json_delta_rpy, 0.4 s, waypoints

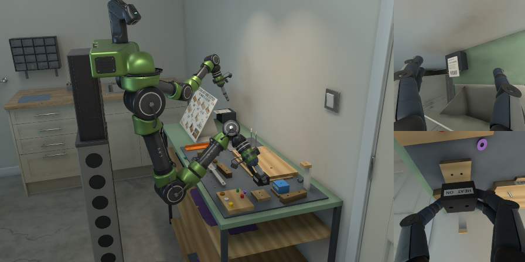R 544 -200 105, 47 0 -88, -1 100 0, 49, tips 0 -33 144, 12 33 147, -12 33 147. L 712 692 274, 55 44 -71, -17 -77 -61, 126, tips 0 75 145, 12 -74 147, -12 -74 147. Base. Camera -30 -1375 778, 24 91 -34, 96 -26 -3

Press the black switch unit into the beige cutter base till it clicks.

{"right": {"position": {"x": 79.7, "y": 130.9, "z": 3.6}, "rotation": {"roll": 1.8, "pitch": 0.9, "yaw": 0.4}, "grip": 0.28, "thumb": {"thumb_x": 0.0, "thumb_y": 31.4, "thumb_z": -10.7}, "index": {"index_x": 0.0, "index_y": -26.1, "index_z": -7.0}, "middle": {"middle_x": 0.0, "middle_y": -26.1, "middle_z": -7.0}}, "left": {"position": {"x": 0.4, "y": 0.3, "z": -0.6}}, "base": {"forward": 0.1, "left": -0.2, "turn_left": 0.0}}
